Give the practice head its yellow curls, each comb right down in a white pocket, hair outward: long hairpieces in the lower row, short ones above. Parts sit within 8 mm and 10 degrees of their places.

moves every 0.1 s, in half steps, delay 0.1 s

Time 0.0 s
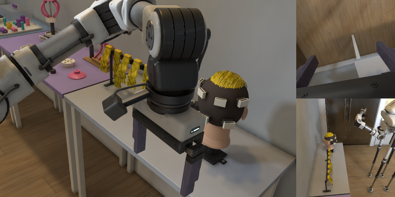C530 R515587340500600500436500577110e486543425

hold
B505501500
B518504500
B534509500
B545512500
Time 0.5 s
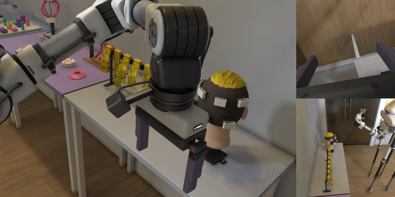C530 R517587343500600500437500577110e488543427

B546512500
B538509500
B522505499
hold
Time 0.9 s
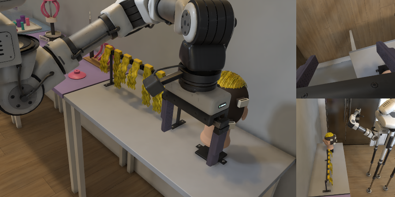C530 R529587359500600500436500577110e499543442

hold
hold
hold
hold
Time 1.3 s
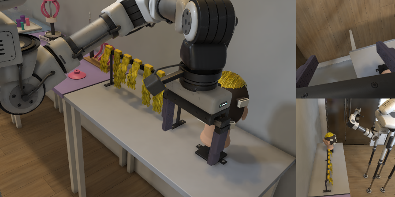C530 R528587358500600500437500577110e500543443

hold
hold
hold
hold
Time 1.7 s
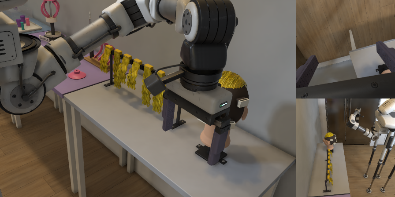C530 R528587358500600500437500577110e500543443

R499502517502490499460
R497502537502480496460e487512529
R494504564505464492460e478520548
R493506586505452490500e456508562
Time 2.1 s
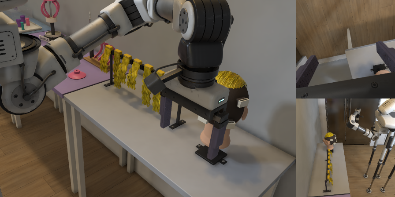C530 R528587364502600501429500571103e498543446

R491508608508440486463
R488508624507432484500
R487510629506428482500
R488512631505428481500
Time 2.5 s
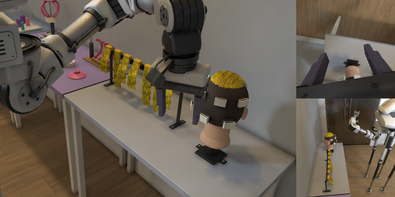C530 R525589387510599509406507533060e484543461

R488514631504428479500
R488514631502428476500
R487514629499428475500
R487516629498428473500
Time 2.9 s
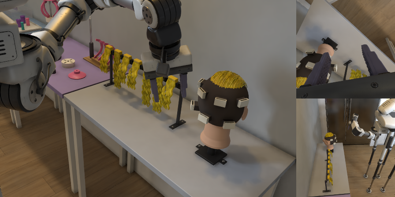C530 R522592414519596518404522482059e460542474

R488516631497430472500
R486516632494432471500
R485518630493432469500e391538521
R487520629492432467500e398546517
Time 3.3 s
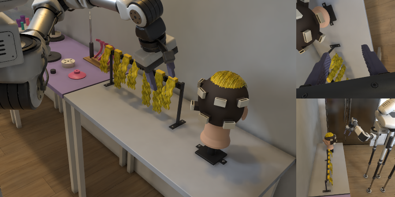C530 R519596445529592527437540434059e429549482

R489520628490434464500
R488520631489434462500
R488520631487436463500
R489522628486438462500
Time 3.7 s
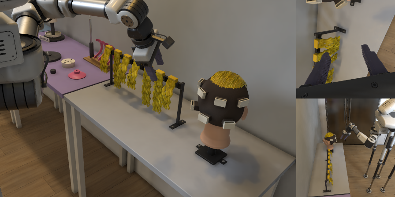C530 R516600469536587535480544412059e414557483

R489524628484438458500
R489526628481440458500
R493530628480442456500
R496534624481444458500
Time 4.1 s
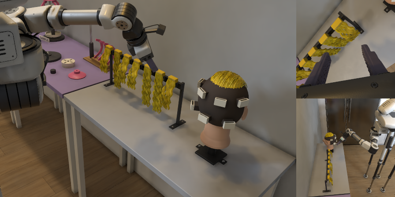C530 R513605495544580542531531410059e400570482

R498536609481450460500
R501536591484458465500
R506534564488470472500
R509528539491480482500
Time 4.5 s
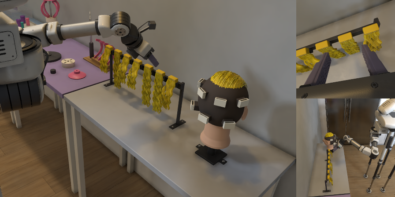C530 R512612517549573548565506424059e395586481

R508516516497490490500
hold
hold
R500500500500500500500
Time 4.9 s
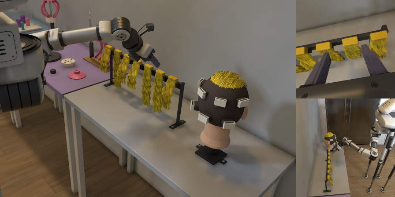C530 R514615520550571550570500429059e396592481

R502502499
R507510500
R514522501500502500500
R525536506500504500500
R533544515500504500500
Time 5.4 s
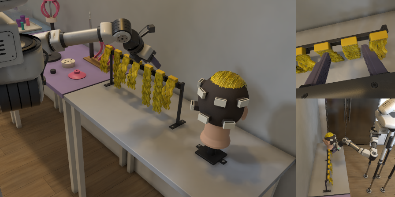C530 R515617520551571549570500428059e397593481

R534548521
R534546526
R526536524
R518524517
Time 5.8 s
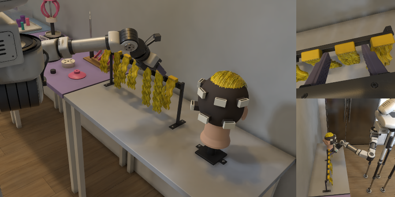C530 R522627524551571548569500427059e403598482

R508512509
hold
hold
R500500500500500500460
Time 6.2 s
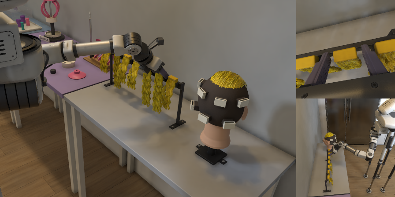C530 R524630527551571549569500427059e405600483

R500500500500500500460
R500500500500500500460
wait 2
R500500500500500500460
R500500500500500500490
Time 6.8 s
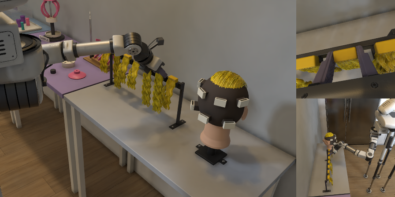C530 R524630527551571549569500427040e405600483

R500500500500500500490
R500500500500500500490
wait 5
R500484500
R499468498
R495460496498500501500
R486466492496498505500
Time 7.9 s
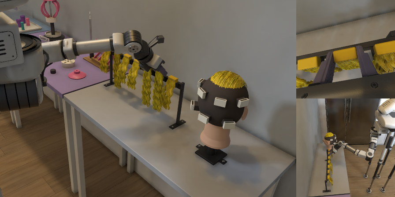C530 R524627527551571548569500427039e406598483

R470480478490496511500
R457492460486492515500
R461502439485488514500
R478504422490484511500
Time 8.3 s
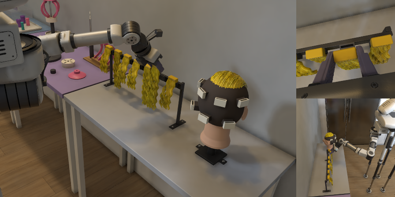C530 R519622522545577545571500429039e404593484

R504502406494482506500
R526498396498480501500
R537496391502480499500
R541496394503480498500
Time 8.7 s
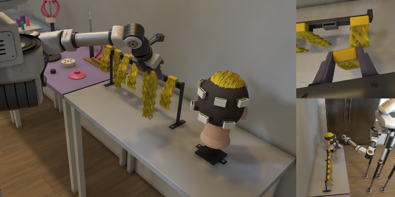C530 R518622504536581547579500439039e408590485

R543496394503480498500
R543496394503478498500
R543498394503478498500e623450503
R545498393503480498500e628414491
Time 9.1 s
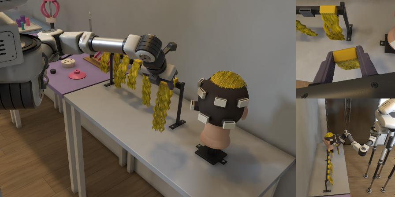C530 R527622482530579554587500451039e429588489

R545496393503480498500e631396477
R546496395503480498500e634398459
R551496399504478500500e638398438
R558496402504478500500e636416423
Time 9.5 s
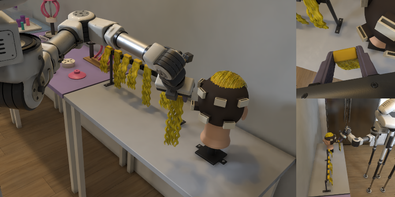C530 R538621457521576561594500466039e464563481

R569494409503476498500e630448414
R577496418503476498500e621464406
R587494431503474498500e611486405
R593494441506474499500e603504403
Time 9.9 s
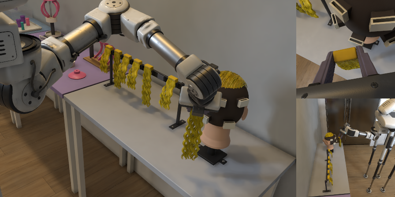C530 R551620441512574566598501482039e484555467

R594498455506476499500e588504402
R589498469504478500500e571504408
R571498490503482498500
R546502503502490499500
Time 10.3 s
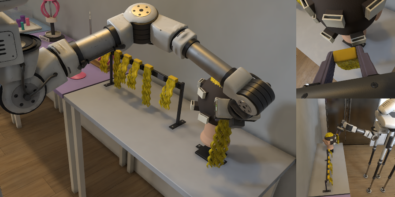C530 R572619431498571570600501502039e506557444

R523502507502496499500
hold
R501500502
hold
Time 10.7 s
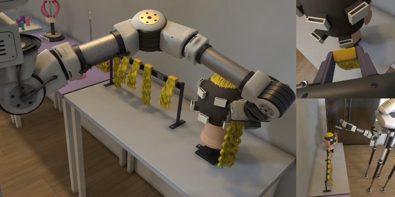C530 R577619432496571571600500505039e507558442

hold
hold
R500504519
R498508539
R498512543
